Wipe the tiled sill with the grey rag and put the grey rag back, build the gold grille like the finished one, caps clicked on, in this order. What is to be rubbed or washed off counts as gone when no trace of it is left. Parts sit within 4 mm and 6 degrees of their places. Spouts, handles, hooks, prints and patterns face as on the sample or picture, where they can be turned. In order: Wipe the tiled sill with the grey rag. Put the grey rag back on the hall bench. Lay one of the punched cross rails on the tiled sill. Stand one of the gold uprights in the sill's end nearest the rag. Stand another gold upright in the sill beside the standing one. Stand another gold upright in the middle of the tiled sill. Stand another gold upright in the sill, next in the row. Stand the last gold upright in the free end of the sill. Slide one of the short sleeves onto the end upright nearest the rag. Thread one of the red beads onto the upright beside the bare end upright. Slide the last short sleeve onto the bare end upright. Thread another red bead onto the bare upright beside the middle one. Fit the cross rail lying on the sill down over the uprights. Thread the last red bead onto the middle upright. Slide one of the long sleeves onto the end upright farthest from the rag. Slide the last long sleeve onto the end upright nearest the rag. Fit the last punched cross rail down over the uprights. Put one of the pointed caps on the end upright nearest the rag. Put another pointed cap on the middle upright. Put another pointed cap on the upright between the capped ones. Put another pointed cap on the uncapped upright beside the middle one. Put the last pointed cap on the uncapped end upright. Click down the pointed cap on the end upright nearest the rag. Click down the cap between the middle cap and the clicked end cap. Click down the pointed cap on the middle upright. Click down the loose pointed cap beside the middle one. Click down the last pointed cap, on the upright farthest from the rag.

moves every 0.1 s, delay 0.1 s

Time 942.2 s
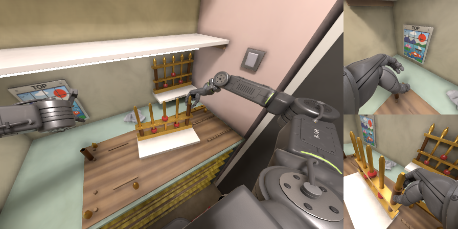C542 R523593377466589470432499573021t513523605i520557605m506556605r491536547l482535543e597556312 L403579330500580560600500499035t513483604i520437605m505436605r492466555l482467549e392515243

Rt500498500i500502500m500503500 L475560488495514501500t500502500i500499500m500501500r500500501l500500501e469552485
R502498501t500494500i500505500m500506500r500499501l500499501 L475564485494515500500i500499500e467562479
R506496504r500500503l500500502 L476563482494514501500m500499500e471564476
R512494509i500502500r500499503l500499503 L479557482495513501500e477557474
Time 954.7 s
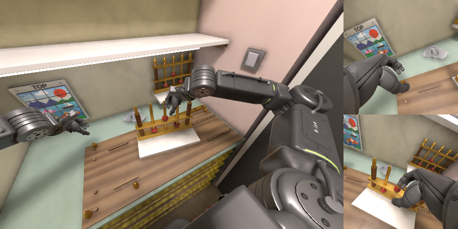C542 R496574344468594490469500595033t512516604i520562605m506562605r492533555l482533550e592548318 L406592330527594521562499421033t513483604i520437606m505438605r492466555l482467550e380535234

R500501499 L500501499
R500507499e499506501 L500507499e500507501
R500515499e499515500 L500515499e500515501
R500524499e500523500 L500524499e500524501
R500532499e500529500 L500532499e500530502
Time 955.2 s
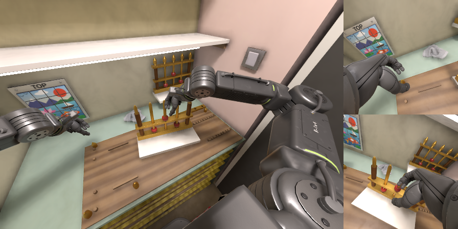C542 R495575344468594490469500595033t512516604i520562605m506562605r492533555l482533550e592549318 L406592330527594521562499421033t513483604i520437606m505438605r492466555l482467550e380535234

R501532499e500529500 L500532499e500531502
R501529499e500528500 L500529499e500529501
R501527499e499528501 L501527499e500528501
R500526499e499527501 L501526499e500527501
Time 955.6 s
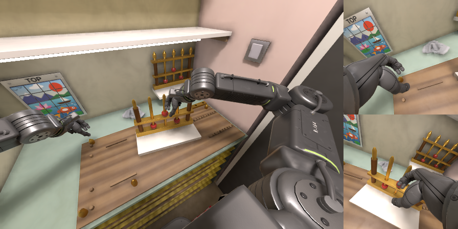C542 R496576344468594490469500595033t512516604i520562605m506562605r492533555l482533550e592549318 L406594330527594521562499421033t513483604i520437606m505438605r492466555l482467550e380536234

R500524499e499526501 L501524499e500526501
R500524499e499525501 L500524499e500525501
R500522499e499523501 L500522499e500523500
R500519498e499522501 L500519499e501522500
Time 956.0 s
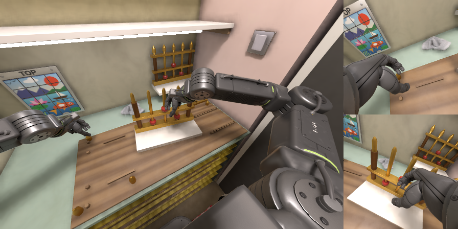C542 R496576344468594490469500595033t512516604i520562605m506562605r492533555l482533550e592550318 L406594331527594521562499421033t513483604i520437606m505438605r492466555l482467550e380537234

R500513498e498518501 L500513499e501517500
hold
hold
R500500499
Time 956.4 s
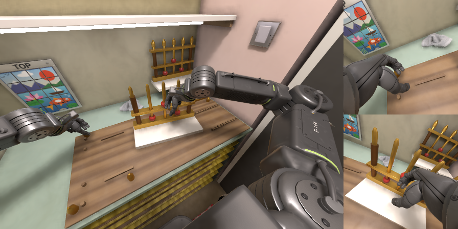C542 R496574344468594490469500595033t512516604i520562605m506562605r492533555l482533550e592548318 L406592331527594521562499421033t513483604i520437606m505438605r492466555l482467550e380535234

hold
hold
R505495500t500496500i500504500m500504500 L503494499501501500500t500504501i500496500m500496500
R512490501 L506486501501502500500
R527484504 L515473505501505499500t500503500
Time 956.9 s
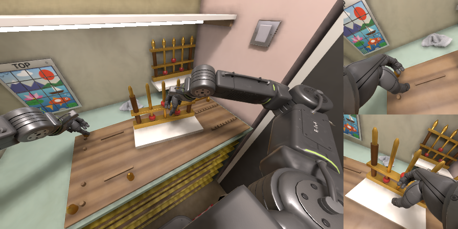C542 R496574344468594490469500595033t512516604i520562605m506562605r492533555l482533550e592548318 L406592331527594521562499421034t513484604i520437606m506438605r492466555l482467550e380535234

R542480508499499500500 L525462510501507498500
R556480514499498500500 L534452515502509497500
R564483520499497500500 L540447519502510497500e516477519
R567488527499497500500 L542443521502512496500e518477521
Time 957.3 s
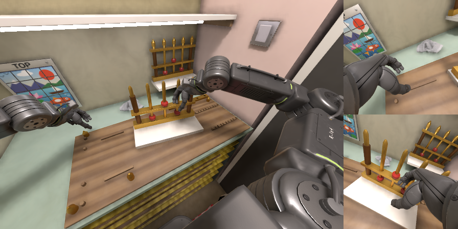C542 R504569346468594489469500595041t512513604i520566605m506566605r492533555l482533550e600548310 L411583333529593520557500418041t513487604i520434606m506434606r492466555l482467550e382531236

R566492533499496499500 L541442522502512496500e520478523
R563498540499496499500 L539441522503513496500e520481523
R557504546499496498500 L537443522503513496500e521485524
R548511553500496498500 L533449520503512496500e520488523
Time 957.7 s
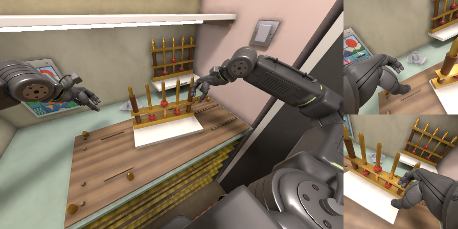C542 R527566357468594486464502593041t512513604i520566605m506566605r492533555l482533550e608549300 L426563341536592518545499411041t513487604i520434606m506434606r492466555l482467550e387524243

R538518559500495497500 L529458517502511496500e519492521
R525525563501495496500 L522470512502508497500
R513531565502495495500 L516481508501506498500
R500535564503496494500 L509489504
